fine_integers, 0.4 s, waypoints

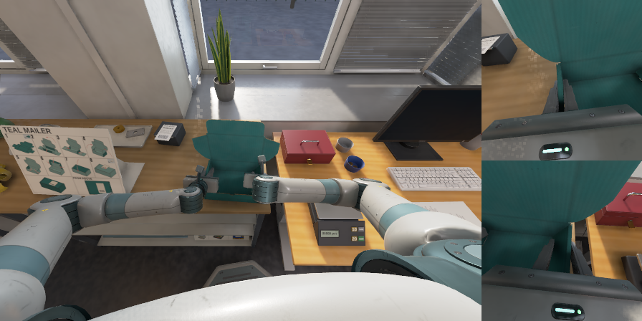R 524 -152 43, 66 -13 -74, -24 -97 -4, 40. L 592 64 30, 81 -19 -56, -23 -97 0, 9. Base. Head -9 52. Camera 128 -11 681, 61 -9 -79, -15 -99 0
52443,-15209,4294,28596,-3701,11106,3966,59224,6371,2963,26663,-3110,14208,930,0,0,0,-1499,9067

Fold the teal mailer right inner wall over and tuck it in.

52905,-16372,2454,27644,-3341,12296,2032,59253,6300,2965,26544,-3149,14376,431,11,3,-1,-1494,9060
